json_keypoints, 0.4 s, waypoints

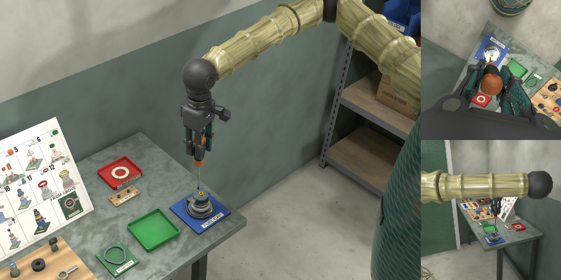R 640 -292 251, -3 1 -100, 35 94 0, 31. Camera 411 780 1201, 14 -75 -64, -98 -22 4
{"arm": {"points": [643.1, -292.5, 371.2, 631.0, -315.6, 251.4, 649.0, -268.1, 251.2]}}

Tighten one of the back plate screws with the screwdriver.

{"arm": {"points": [641.9, -290.3, 369.7, 644.3, -311.6, 249.8, 634.2, -271.0, 249.7]}}
